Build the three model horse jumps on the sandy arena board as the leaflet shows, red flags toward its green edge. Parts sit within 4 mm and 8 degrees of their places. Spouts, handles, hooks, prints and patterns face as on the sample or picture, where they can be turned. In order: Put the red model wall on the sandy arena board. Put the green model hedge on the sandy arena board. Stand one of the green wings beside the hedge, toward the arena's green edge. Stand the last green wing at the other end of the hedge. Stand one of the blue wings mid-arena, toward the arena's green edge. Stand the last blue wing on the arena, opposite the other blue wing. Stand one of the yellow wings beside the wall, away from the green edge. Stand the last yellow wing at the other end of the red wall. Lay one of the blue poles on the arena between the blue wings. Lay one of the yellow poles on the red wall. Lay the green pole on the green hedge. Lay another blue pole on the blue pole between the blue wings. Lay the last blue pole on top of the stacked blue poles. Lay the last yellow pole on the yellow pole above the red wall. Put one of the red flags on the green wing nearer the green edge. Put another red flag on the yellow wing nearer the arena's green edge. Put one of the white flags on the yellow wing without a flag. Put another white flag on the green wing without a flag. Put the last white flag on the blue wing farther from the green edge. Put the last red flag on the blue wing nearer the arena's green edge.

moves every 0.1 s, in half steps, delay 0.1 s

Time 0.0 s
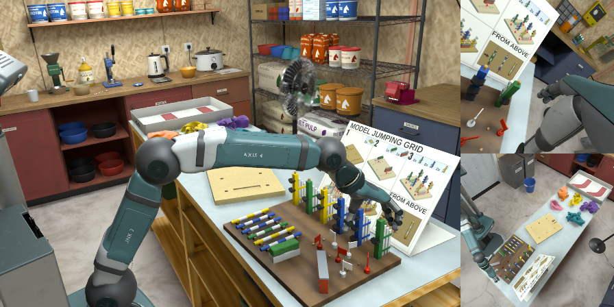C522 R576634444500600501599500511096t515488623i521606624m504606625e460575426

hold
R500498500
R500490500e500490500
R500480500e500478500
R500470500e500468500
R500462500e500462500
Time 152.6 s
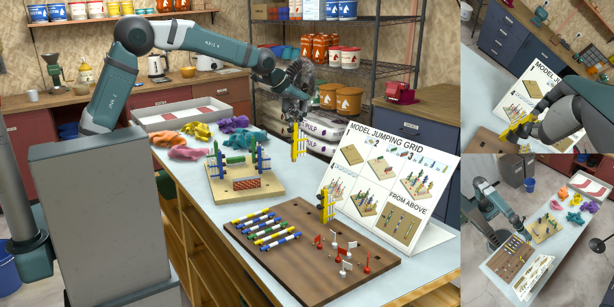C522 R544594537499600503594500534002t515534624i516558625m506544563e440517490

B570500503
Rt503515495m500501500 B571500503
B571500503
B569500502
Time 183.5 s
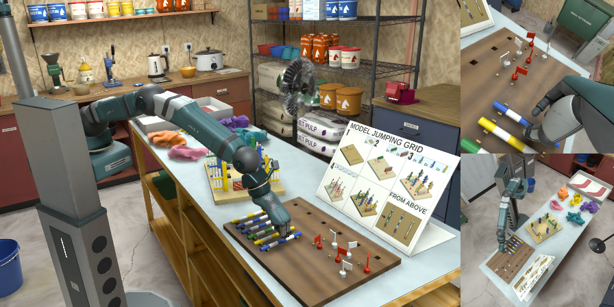C522 R526658479509594534548525416009t515529625i515564625m506544574e436567529

hold
R500516500
R501530501500502500500
R501538501
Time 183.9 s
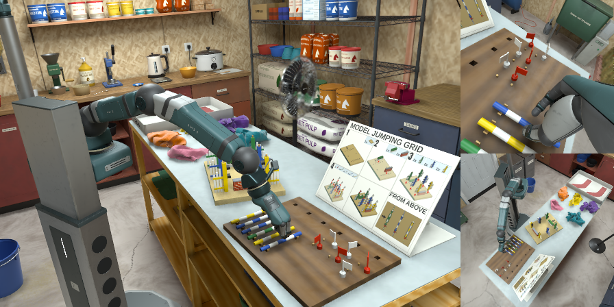C522 R526659479510594533548525416009t515529625i515564625m506544575e436568529

R500534500
R500522500500500500500
hold
hold
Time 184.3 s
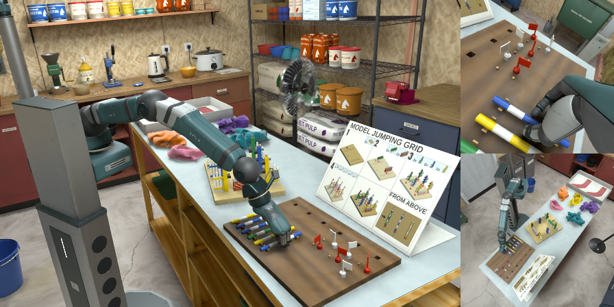C522 R527665479510594533548525416009t515529625i515564625m506544574e438572528

Rt500506500i500496500
hold
Rt500506500i500495500
Ri501495500
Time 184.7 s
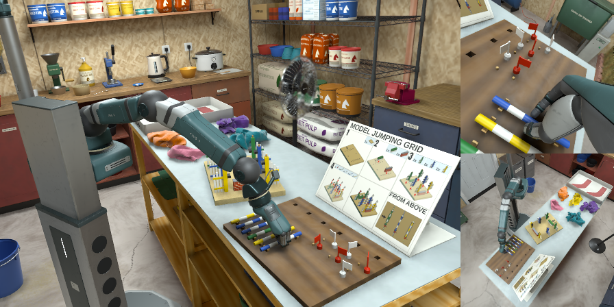C522 R527665479510594533548525416004t515533625i515561625m506544574e438572528

Rt500500499i501495500
Ri501495500
Rt500505499i500497499
Rt501508498i501496498m500500497
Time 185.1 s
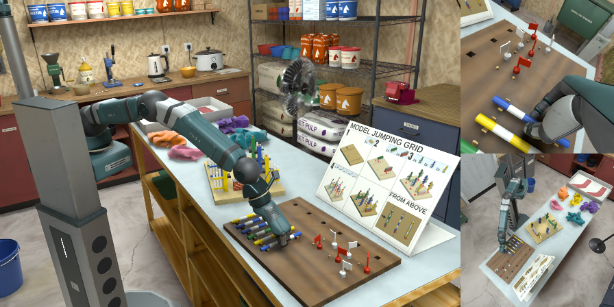C522 R527665479510594534548525416002t515533624i516557626m506544574e438572528

hold
Rt501506499m500500497
Ri500495499m500500497
Rm500500497
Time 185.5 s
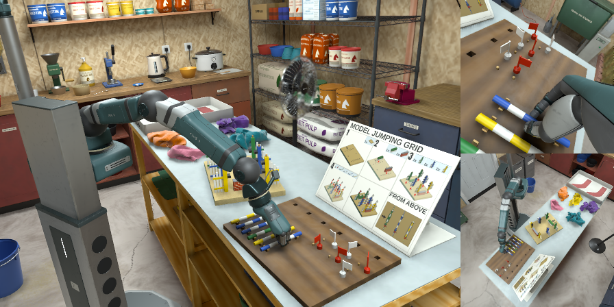C522 R527665479510594534548525416001t515535624i517557625m506544571e438572528

hold
R500498500m500500498
R500480500
R500458500
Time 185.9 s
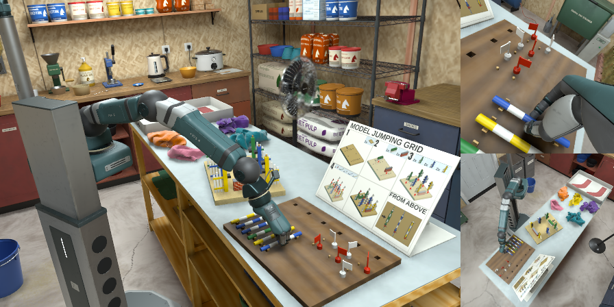C522 R527665479510594534548525416001t515535625i516557626m506544568e438572528

R499436501
R500424500
R500418500
R500414500
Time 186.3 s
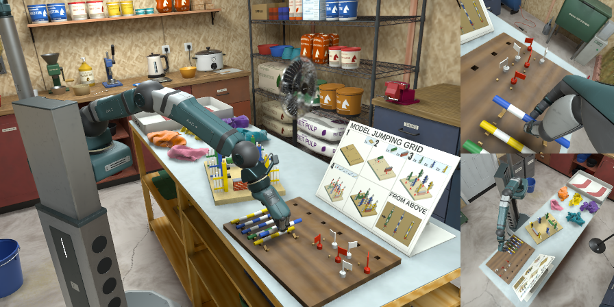C522 R527651479510594533548525416001t515535625i516557626m506544568e436565529

R499414501
R498416504501498501500
R496422522500488506500
R494434546497476511500
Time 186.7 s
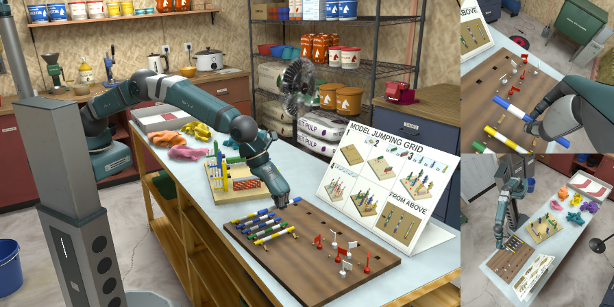C522 R526634480509594534548525416001t515535625i516557626m506544568e433556531

R488456582494458517500
R484480610493444522500
R482496625493434525500
R482500628493430525500
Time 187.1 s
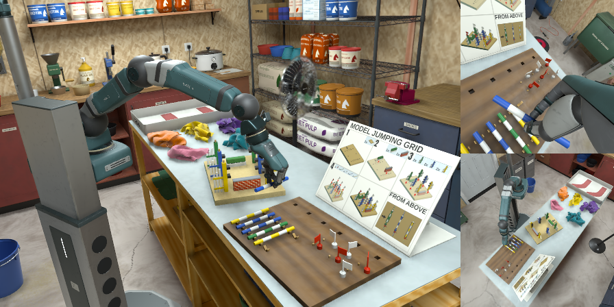C522 R522626498486595528570529435000t515535625i516557626m506544568e431547539

R480502632492426524500
R478502635493424522500
R478502635495424524500
R478502635496422522500
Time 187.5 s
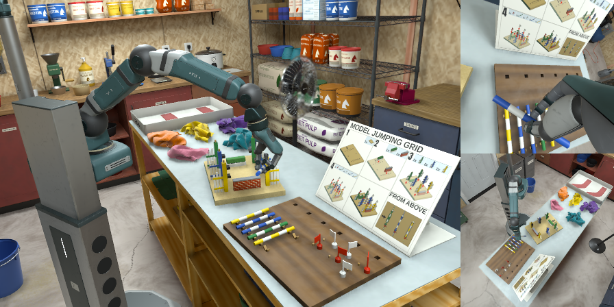C522 R517626524460592508588540476000t515535625i516557626m506544568e431540550

R478502635496422520500
R476502636496420520500
R473502633498420521500
R473502631499420520500
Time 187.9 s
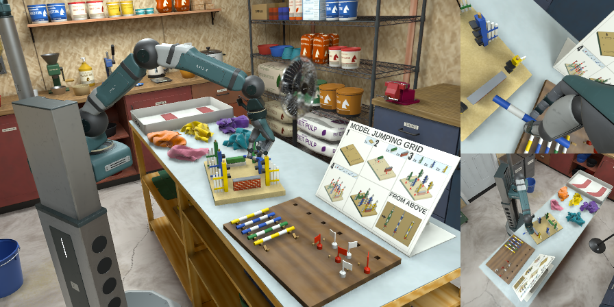C522 R511626551451585479581553525000t515535625i516557626m506544568e432537562

R474502628499420520500
R471502628501422518500
R469504626501422518500
R470504623502420517500
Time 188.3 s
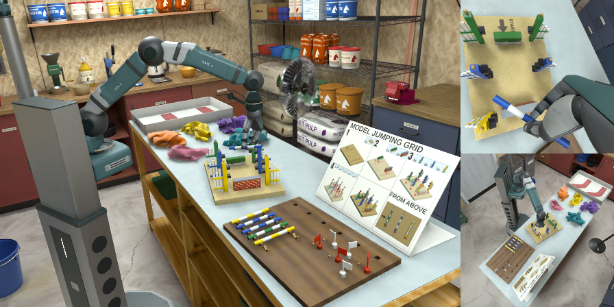C522 R506626573458579455552561559000t515535625i516557626m506544568e432536575

R473504618502422517500
R473506612502426517500
R476524592502440514500
R482544569502454511500
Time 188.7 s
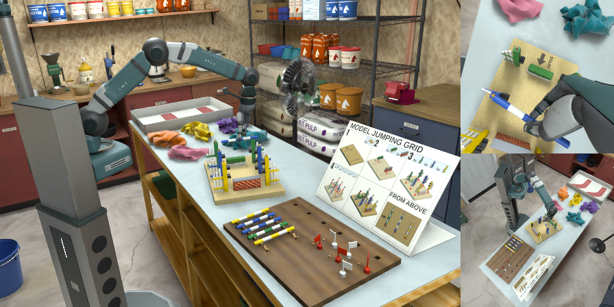C522 R501626598480576438504564577000t515535625i516557626m506544568e432538588

R490564536501472507500
R497578514
R500586500500498500500
R500584497500500500500
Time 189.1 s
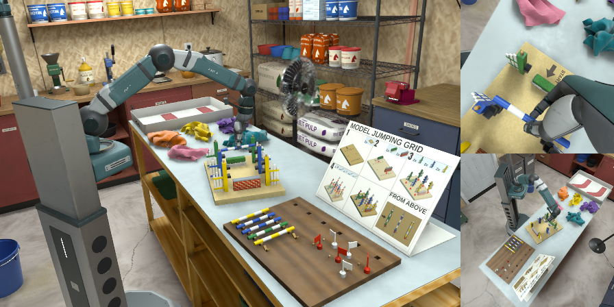C522 R499641608490576435483563576000t515535625i516557626m506544568e435545595

R500574497
R500560500
R500534500
R500512500
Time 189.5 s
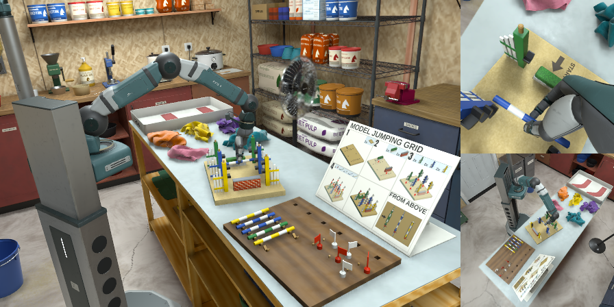C522 R498656608490576435483563576000t515535625i516557626m506544568e440552596

hold
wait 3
R501498499
Rt500505498i501495498m500500499
hold
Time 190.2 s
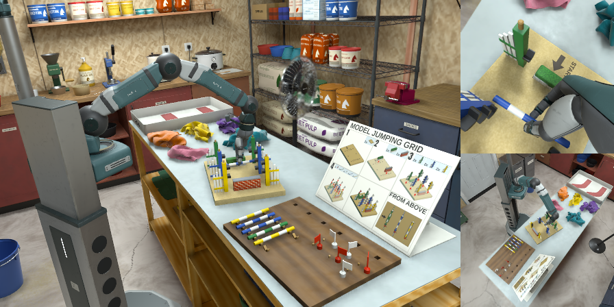C522 R499656608490576435483563576000t515535625i516557626m506544568e440553597

hold
hold
R502502485500504500500
R504506472500508500500
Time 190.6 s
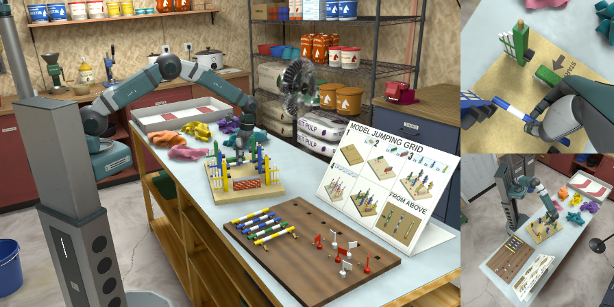C522 R499656607490576435483563576001t515535624i516557625m506544567e440553596

R506508468500510500500
R505508473
R502512485500504500500
R500516494
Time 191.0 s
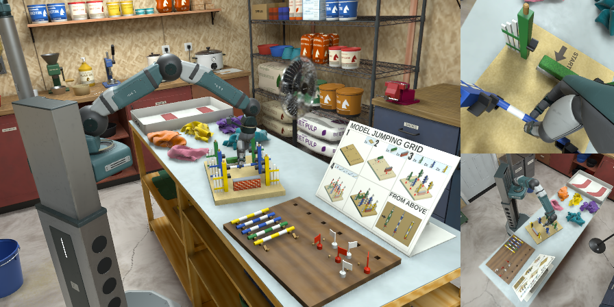C522 R500657602487576436487563577001t515535624i516557625m506544567e441553593

R501512499
hold
R500500500
hold
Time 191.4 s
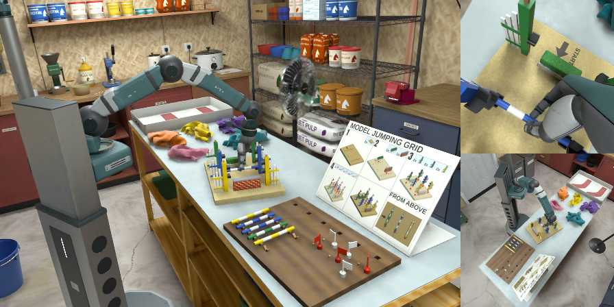C522 R500660601486576436488563577001t515535624i516557625m506544567e442555593

Rt500504499i500496499
Rt500501500i500499500
Rt500499500i500501500
Rt500497500i500503500
Rt500495500i499505500
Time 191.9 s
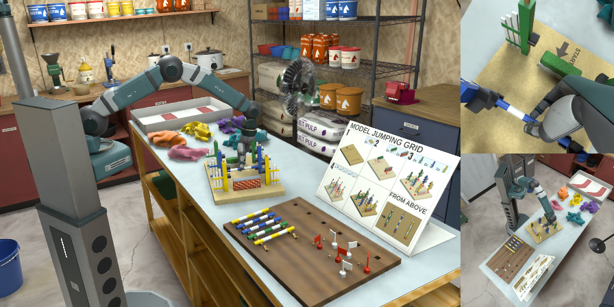C522 R500660601486576436488563577002t515534625i516558626m506544567e442555593

Rt500494500i499508500m500500502
Rt500496500i499506500m500500505
Ri500503500m500500505
Rt501500500m500499504
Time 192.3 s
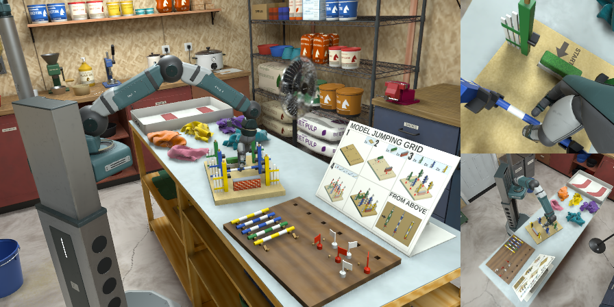C522 R500660601486576436488563577011t514528625i515565626m507544569e442555593

Rm500500502
R499496501m500500502
R497480511500498500500
R495456521500496500500
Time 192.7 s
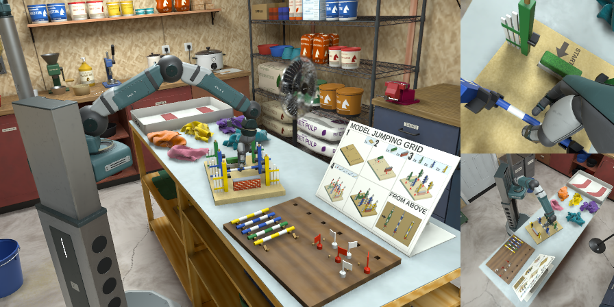C522 R500660601486576436488563577011t515528624i515565626m507543573e442554593

R497428514500498500500
R500408494499506499500
R509402462499524496500
R517412436498542491500
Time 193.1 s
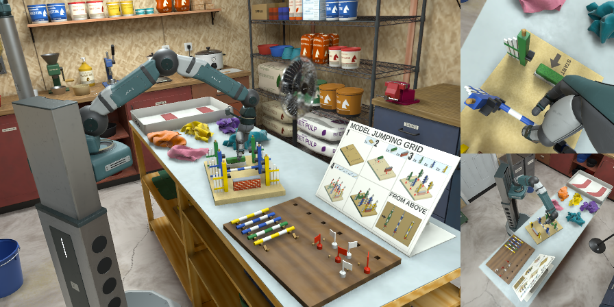C522 R499646603487576436488563577011t515528625i515565626m507543574e438547593

R522442412498560486500
R524474396498572483500
R524492391498578483500
R526498389498578483500
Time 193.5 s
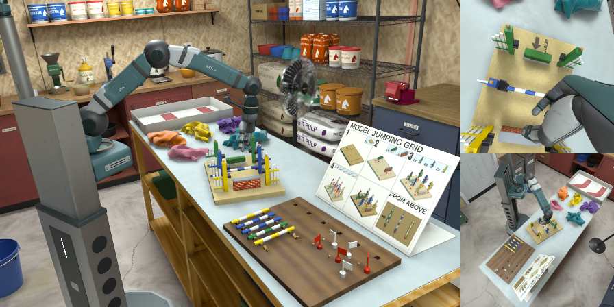C522 R503633586469577444525564573011t515528625i515565626m507543574e434540582

R526498389499578482500
R523498389499578482500
R522498388501576483500
R522500385502576482500
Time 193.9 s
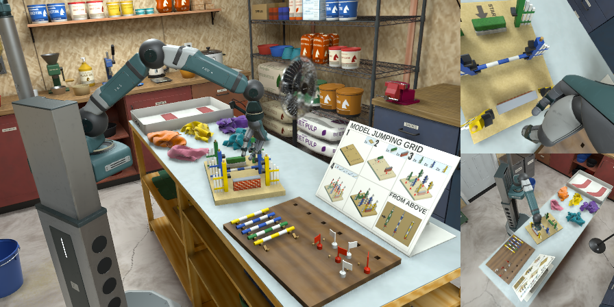C522 R508633563452581466568558544011t515528625i515565626m507543574e434538570

R522500382502578479500
R519498382504576480500
R518498380504576480500
R518500380505576479500
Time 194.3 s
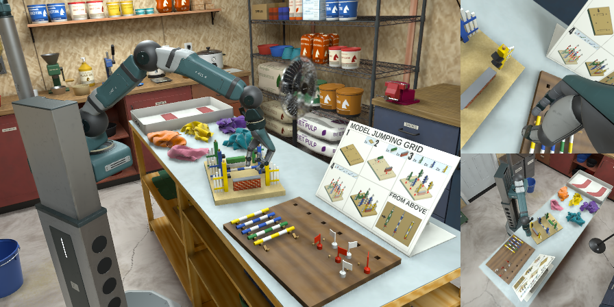C522 R512633543452587492587549505011t515528625i515565626m507543574e432538558

R518500378505576476500
R516498376507576475500
R516500376508576473500
R516506376508574473500
